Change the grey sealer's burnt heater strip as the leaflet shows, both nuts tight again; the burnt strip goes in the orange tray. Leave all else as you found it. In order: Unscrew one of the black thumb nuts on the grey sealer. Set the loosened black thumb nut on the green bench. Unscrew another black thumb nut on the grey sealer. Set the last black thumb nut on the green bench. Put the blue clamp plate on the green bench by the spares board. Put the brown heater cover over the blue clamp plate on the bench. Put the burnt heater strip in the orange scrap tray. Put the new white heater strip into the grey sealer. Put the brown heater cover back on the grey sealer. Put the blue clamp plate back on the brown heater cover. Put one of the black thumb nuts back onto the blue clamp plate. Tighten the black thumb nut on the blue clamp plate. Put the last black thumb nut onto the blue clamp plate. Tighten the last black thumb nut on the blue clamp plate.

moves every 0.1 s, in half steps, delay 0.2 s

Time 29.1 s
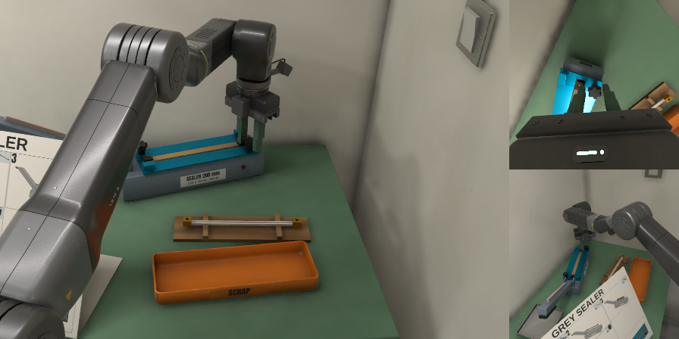C534 R508678534500600500571500430032e467596454

R500498498500596500500
R500498498500604500500
R500498498500606500500
R500498498500608500500
R500498498500608500500
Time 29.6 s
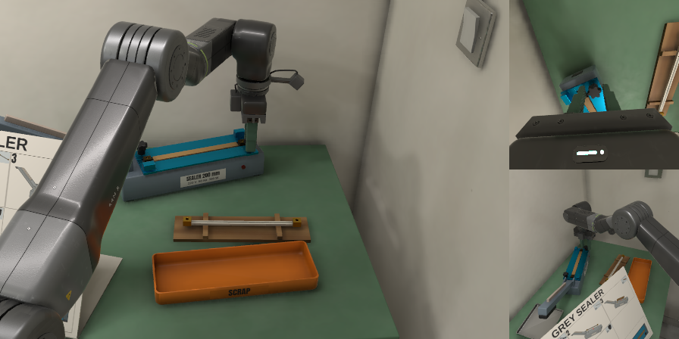C534 R508677534500600500497500400032e467595454

R500498498500606500500
R500498498500606500500
R500498498500608500500
R500498498500608500500
R500500498500606500500
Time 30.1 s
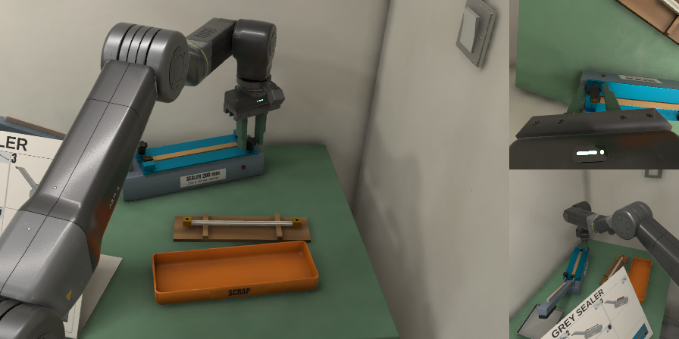C534 R508677534500600500412500452032e468595454

R499500496500606500500
R499498496502606500500
R500498498502606500500
R500498498500606500500
R500498498500608502500
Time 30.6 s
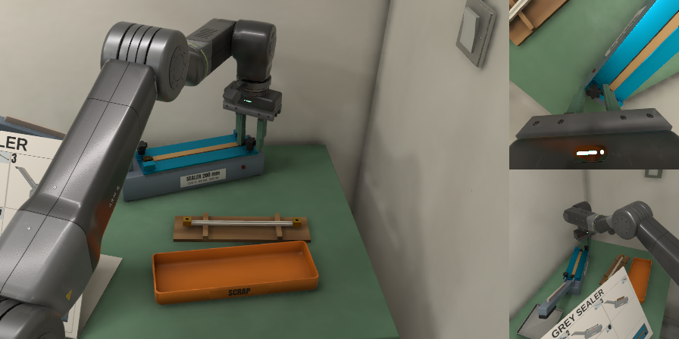C534 R509677534500600500419500559032e467595454

R498498498500608500500
R500498498500606500500
R500498498502606500500
R500498498502608500500
R500498498500606500500
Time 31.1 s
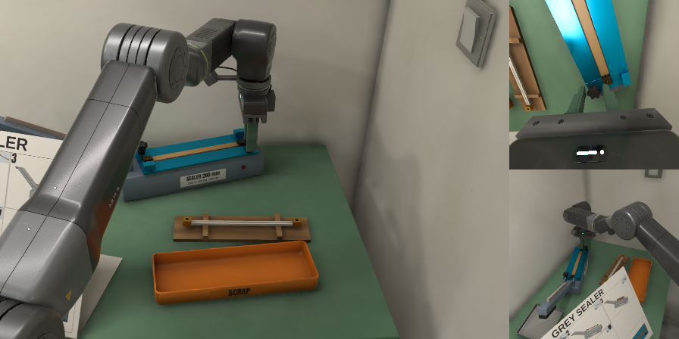C534 R508678534500600500500500600032e468596454

R500498498500606500500
R500498498500608500500
R500498498500604500500
R500498498500584500500
R499498496502558500500
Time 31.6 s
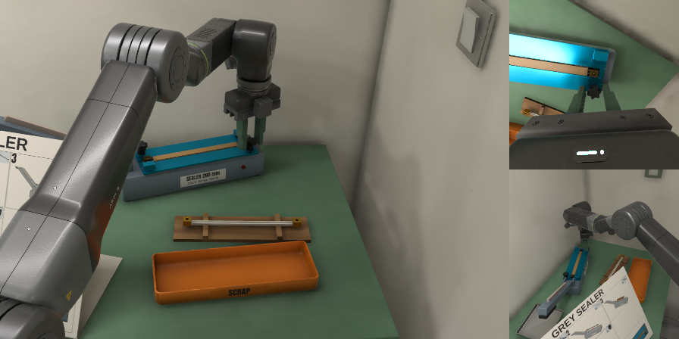C534 R508677534500600500590500543032e468596454

R499498496502530500500
R500498498500510500500
hold
R498498498500500500468
hold
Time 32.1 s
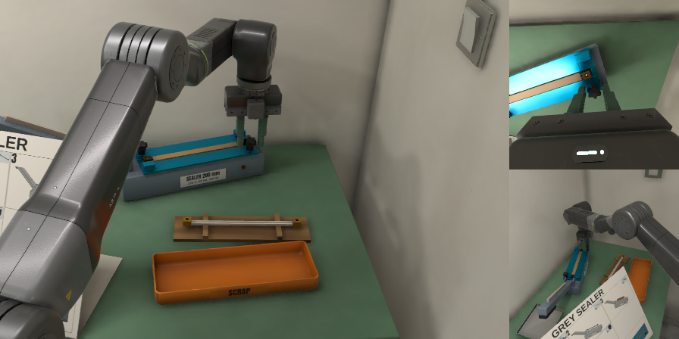C534 R509678534500600500599500516032e468595454

R500498498
hold
hold
hold
hold
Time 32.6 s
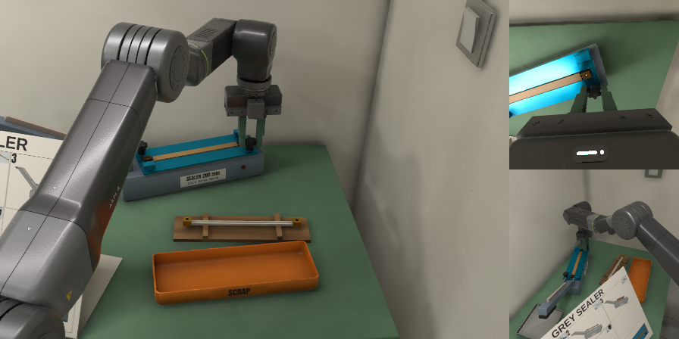C534 R509677534500600500599500516024e468595454

hold
R500498498500476500500
R500498498500450500500
R500498498500424500500
R500498498500404500500
R500498498500396500500
R500498498500394500500
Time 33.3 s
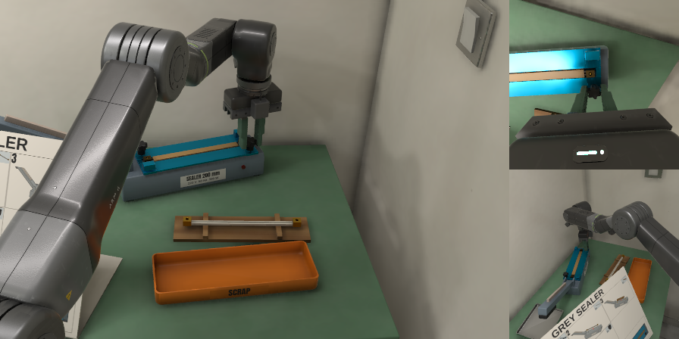C534 R509677534500600500587500550024e468595454

R500498498500392500500
R500498498500392500500
R500498498500394500500
R500498498500394500500
R500498498500392500500
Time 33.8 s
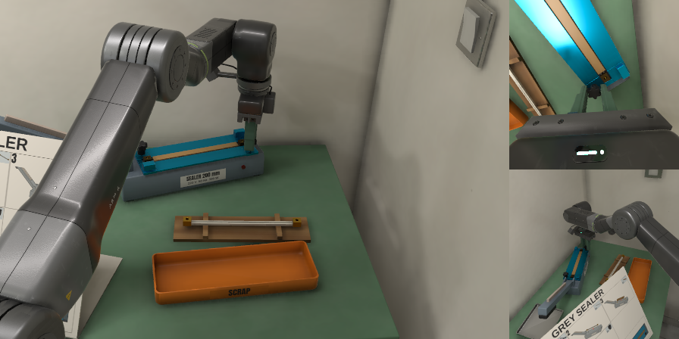C534 R508677534500600500492500600024e468595454

R500498498500392500500
R500498498500394500500
R500498498500394500500
R500498498500392500500
R500498498500392500500
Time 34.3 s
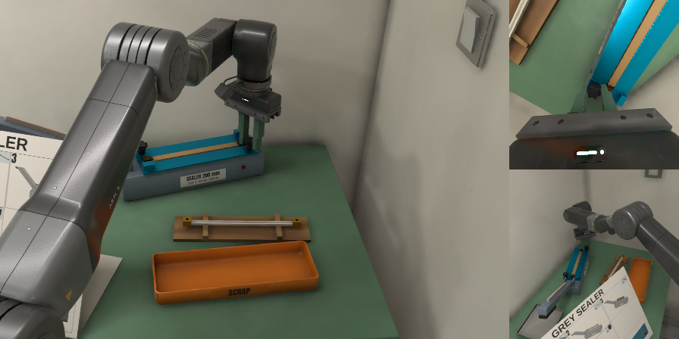C534 R508677534500600500415500553024e468595454

R498500498500394500500
R498500498500394500500
R498500498500392500500
R500500498500392500500
R500500498500394500500
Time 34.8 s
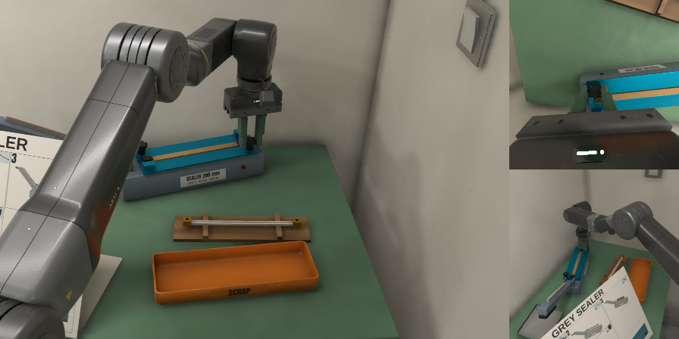C534 R509677534500600500416500446024e468595454

R500500498500394500500
R500500498500394500500
R498500498500394500500
R498500498500392500500
R498500498500396500500
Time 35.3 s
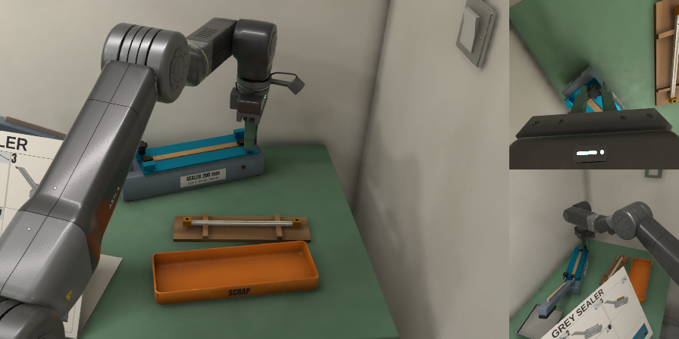C534 R509677534500600500493500400024e468596454

R498500498500416500500
R500500498500440500510
R500500498500468500508
hold
hold
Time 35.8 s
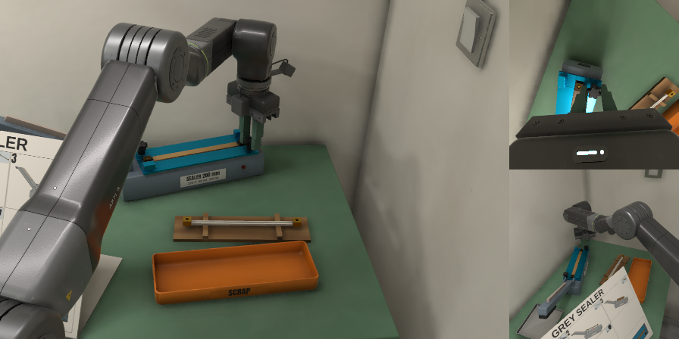C534 R509677534500600500572500431024e468596454

hold
hold
R500496498502504500500
R500498498502522500500
R500498498500546500500
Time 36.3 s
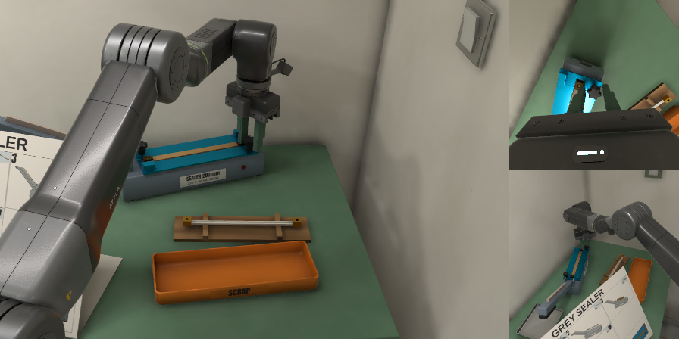C534 R508678534500600500573500432032e468596454

R500498498500576500500
R500498498500598500500
R499496496500604500500
R500498498500606500500
R498498498500606500500
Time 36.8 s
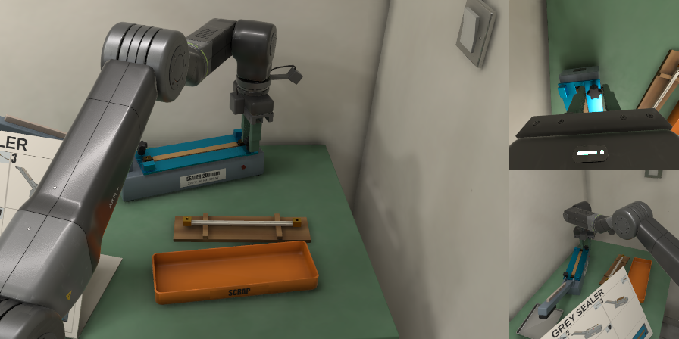C534 R509678534500600500517500401032e468595454

R498498498500606500500
R500498498500608500500
R500498498500608500500
R500500498500606500500
R500498498500606500500
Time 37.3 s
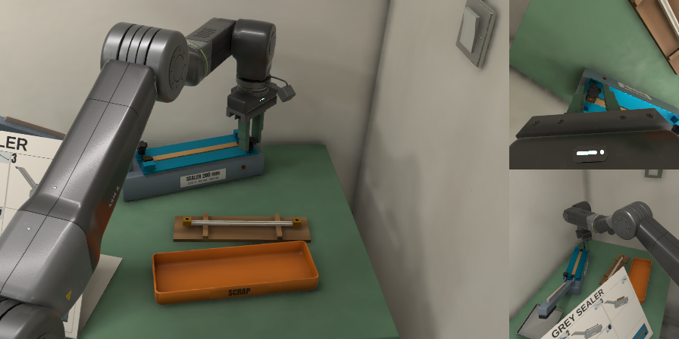C534 R508677534500600500431500428032e467595454

R499498496502606500500
R499498496502606500500
R500498498500608500500
R500498498500608502500
R500498498500606502500
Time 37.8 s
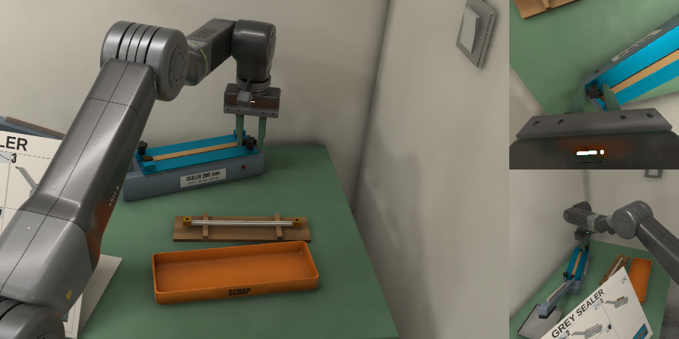C534 R508677534500600501402500522032e467595453

R500498498500606500500
R500500498500606500500
R500498498500608500500
R500498498500608500500
R500498498500606500500
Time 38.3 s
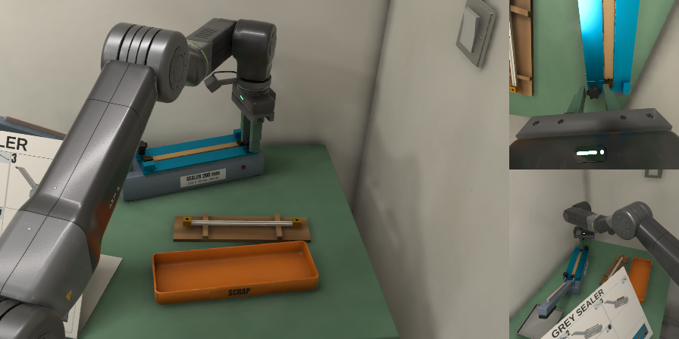C534 R508678534500600500479500598032e468596454

R500498498500606500500
R500498498502606500500
R499498496502606500500
R499498496500604500500
R500498498500584500500
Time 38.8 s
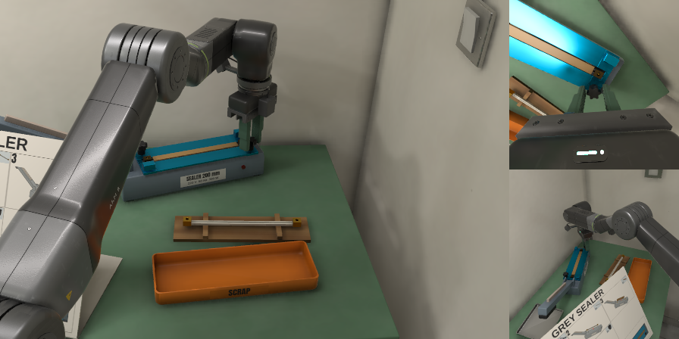C534 R508678534500600500573500568032e468595453

R498498500500560500500
R498498498500532500500
hold
hold
R500498498500500500468
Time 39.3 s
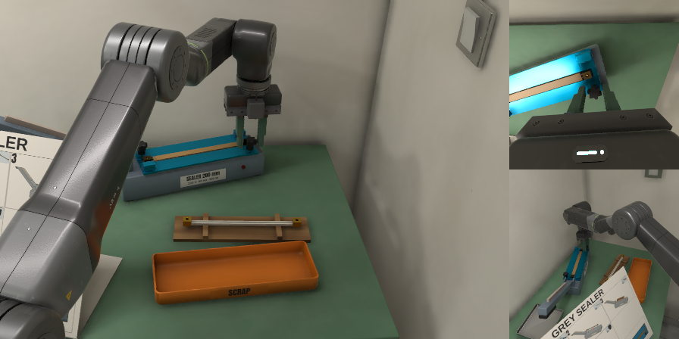C534 R508677534500600500599500517032e468595454

hold
R500498498
hold
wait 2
R500498498500476500500
R500498498500450500500
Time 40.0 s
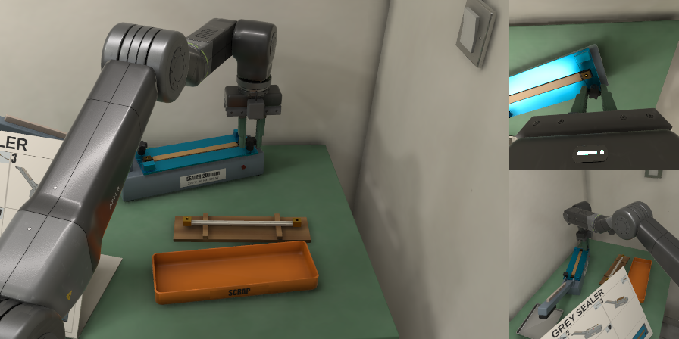C534 R508678534500600500599500516024e468595454

R500498498500424500500
R500498498500404500500
R500498498500396500500
R500498498500394500500
R500498498500392500500
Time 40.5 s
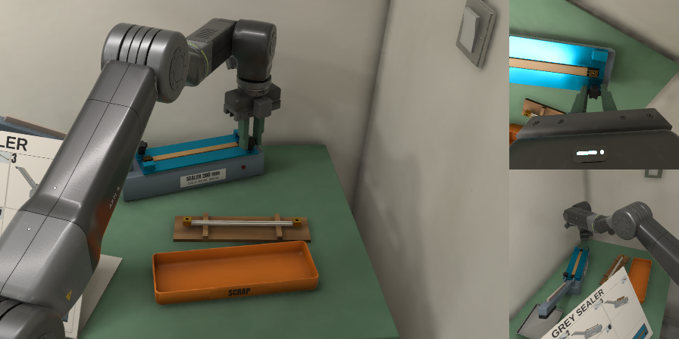C534 R508678534500600500568500573024e468596454

R500498498500392500500
R500498498500394500500
R500498498500394500500
R500498498500392500500
R500498498500392500500
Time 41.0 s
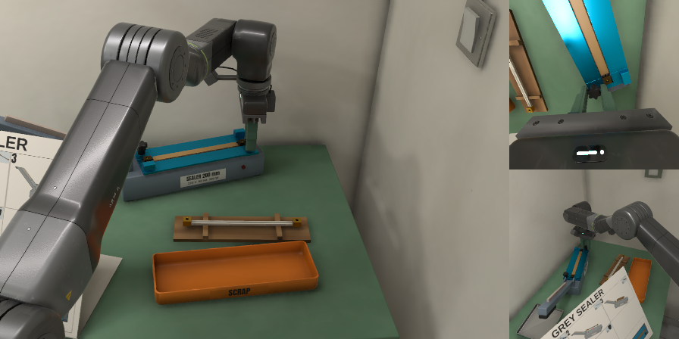C534 R508677534500600500482500598024e468595454

R500498498500394500500
R500498498500394500500
R500498498500394500500
R500498498500392500500
R500498498500392500500
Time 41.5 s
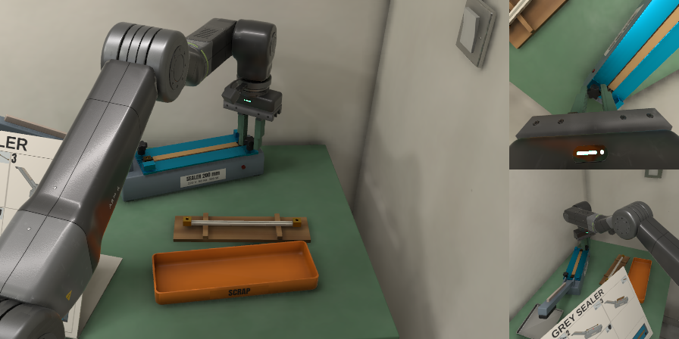C534 R508677534500600500406500535024e468595454

R498498498500394500500
R498498498500394500500
R498498498500392500500
R498498498500392500500
R500498498500394500500
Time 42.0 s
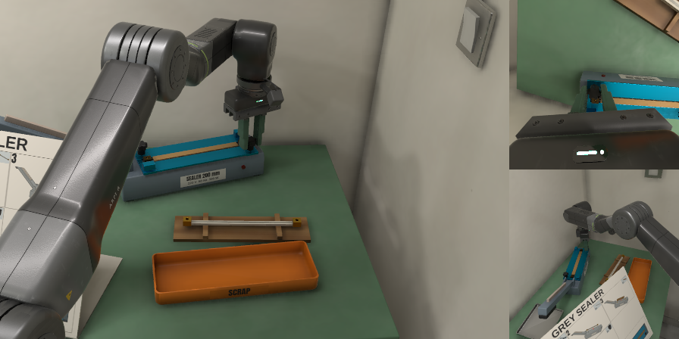C534 R508677534500600500429500430024e468595454

R500498498500394500500
R500498498500394500500
R500500498502394500500
R500500498502396500500
R500498498500416500500
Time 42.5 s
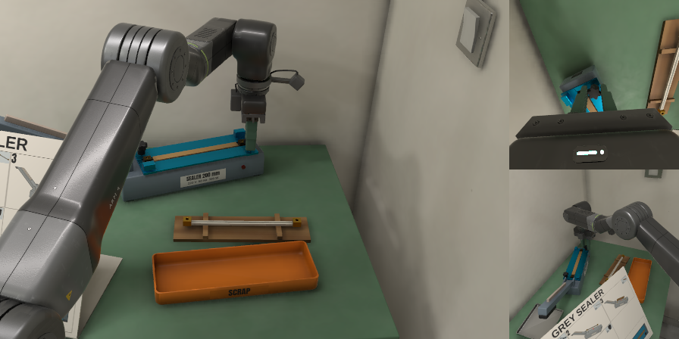C534 R508677534500600500514500401024e468596454

R500498498500440500500
R500498498500468500500
hold
hold
R500498498500500500500
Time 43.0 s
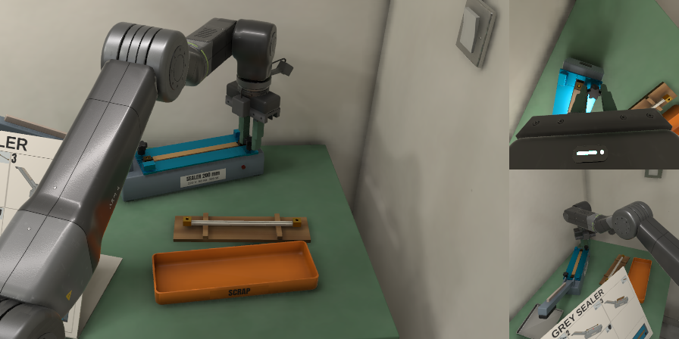C534 R508677534500600500574500432024e468595454

R500494498
R500492498
R499490496
R497488496
R500488498
R500488498
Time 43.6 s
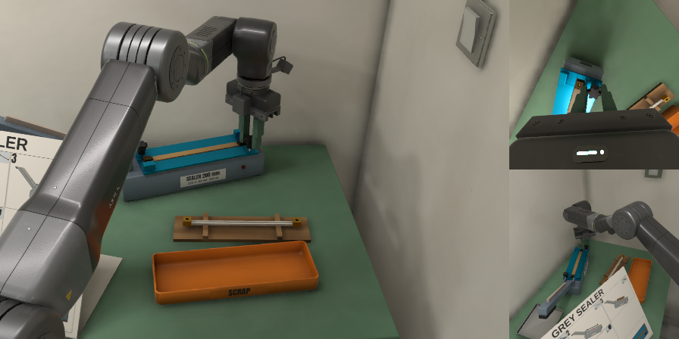C534 R508676534500600500574500432024e467594453

R500490498
R500490498
hold
hold
hold
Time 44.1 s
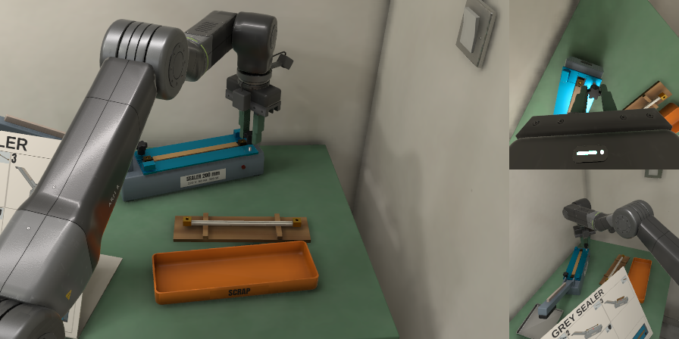C534 R508674534500600500574500432024e467594453

R488488486500518500500
R476480473500538500500
R464478459500564500500
R454488450500590500500
R452496448500604500500
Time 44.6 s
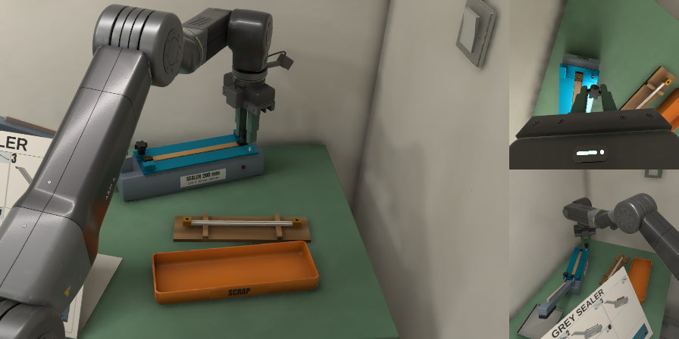C534 R505671530500600500558500418024e466588451

R454506450500610500500
R457514454500614500500
R459520458500614500500
R464528459500614502500
R464536459500614502500
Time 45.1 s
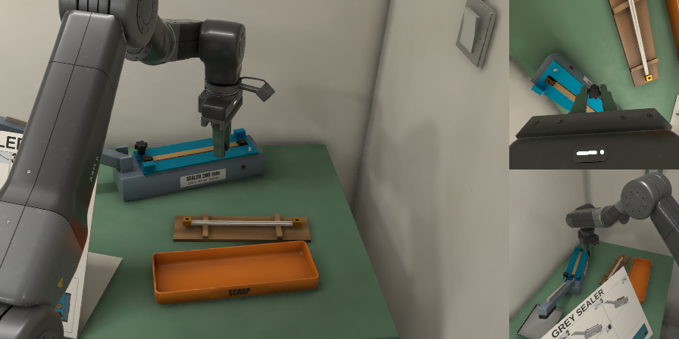C534 R492673516501600501450501414024e458569441

R466546463498612500500
R469554466498608500500
R476560471500590500500
R481556479502566500500
R490542487500536502500
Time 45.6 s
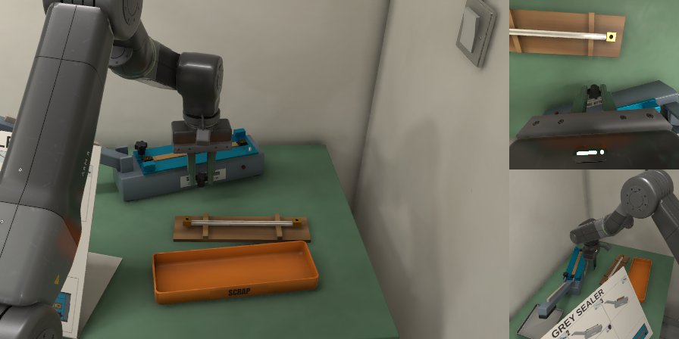C534 R484686507500600500400500490024e455568441

R497526494500512502512
R502512498
R500502498
hold
hold
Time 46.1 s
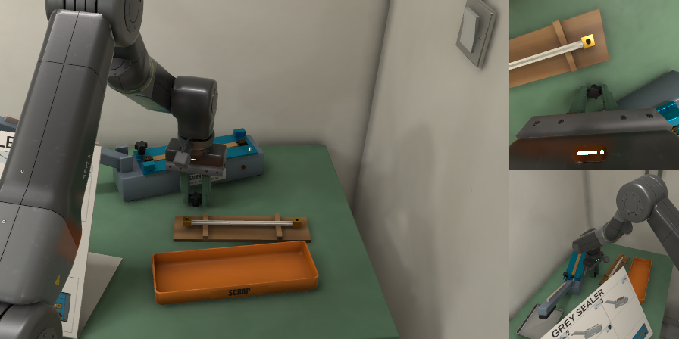C534 R482694505500600500401500514036e454571444

hold
R500484498
R500472498
R500464498500504500500
R498462500500510500496
R491452505500532500500
R483444511500560500500
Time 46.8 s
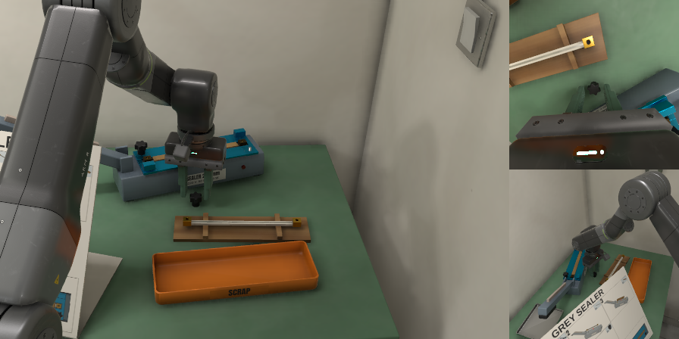C534 R482688505500600500401500516036e454567441

R478442515500582500500
R473444520500596500500
R469450521500602500500
R467456523500604500500
R465462525500606500500
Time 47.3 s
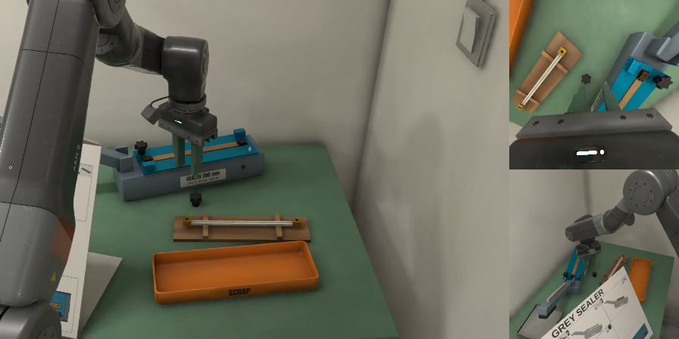C534 R476674509500600500435500576032e449562437

R461470526500606500500
R460476528500604502500
R456480531500604502500
R452486533500604500500
R447494536502600500500
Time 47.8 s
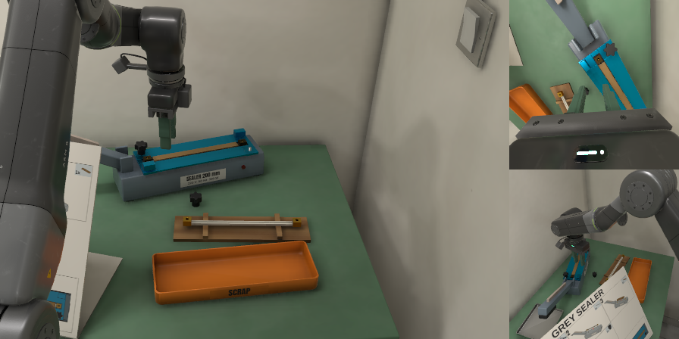C534 R465665517500600500530500595032e443563438

R451508536502584500500
R460518528500564500500
R478520515500536500500
R492516503
R502508498
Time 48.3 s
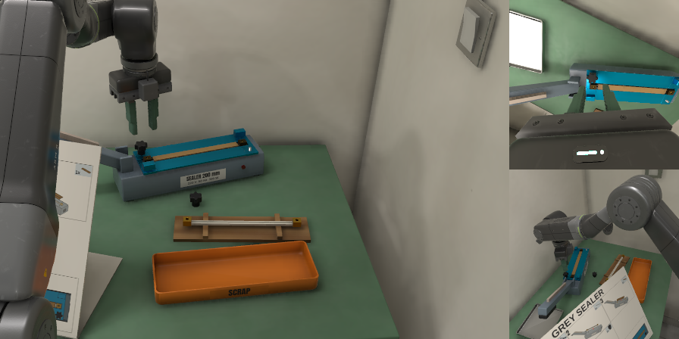C534 R453666526500600500587500549032e438568443

hold
hold
hold
R500510498
R500522498
R502530498
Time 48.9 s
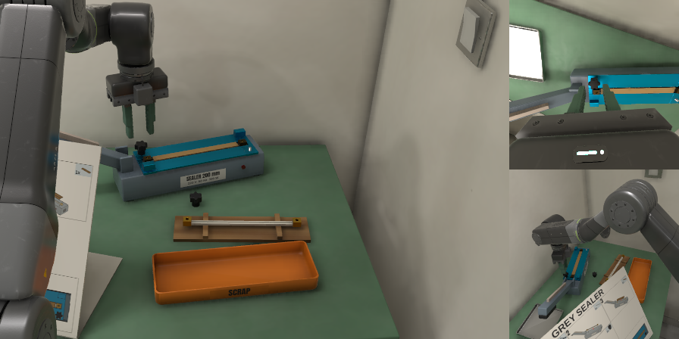C534 R452669526500600500589500545032e437570444

R502530498
R502526498
R500518498
R500508498
hold
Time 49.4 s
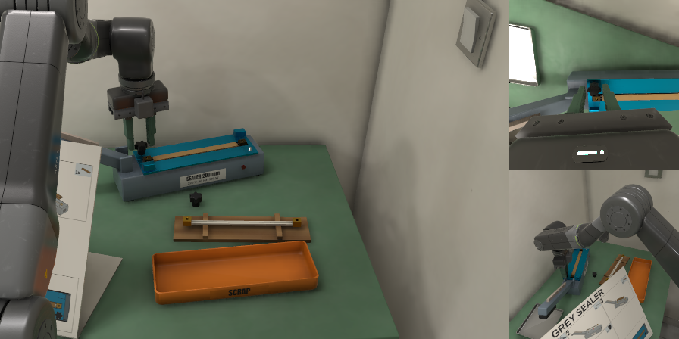C534 R452677526500600500589500545032e437573446

hold
R502498498500500500468
hold
hold
hold
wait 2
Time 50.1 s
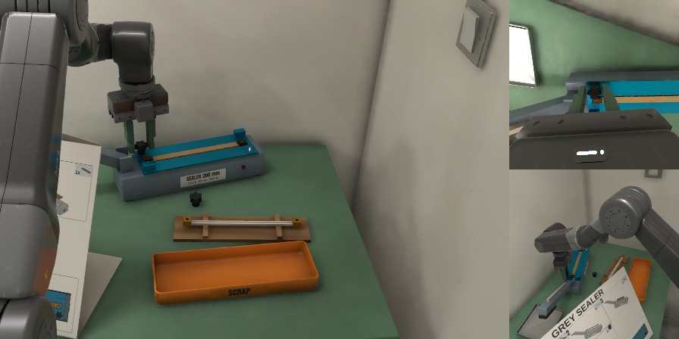C534 R452678527500600500589500545025e437574447

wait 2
R499496496500478500500
R499496496500450500500
R501496496500424500500
R501496496500402500500
R502496498500394500500
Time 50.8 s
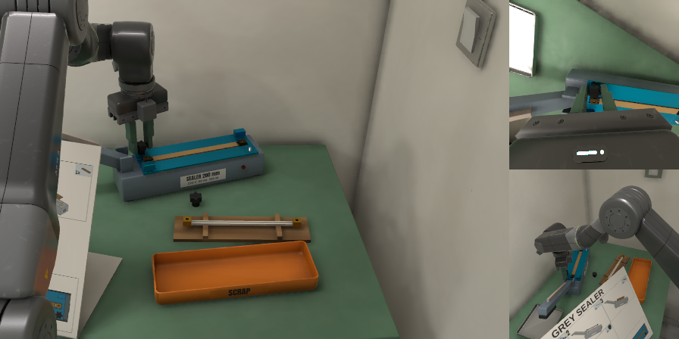C534 R452678526500600500574500567024e437574447

R502496498500394500500
R502496498500394500500
R502498498500392500500
R502498498500392500500
R502498498500394500500
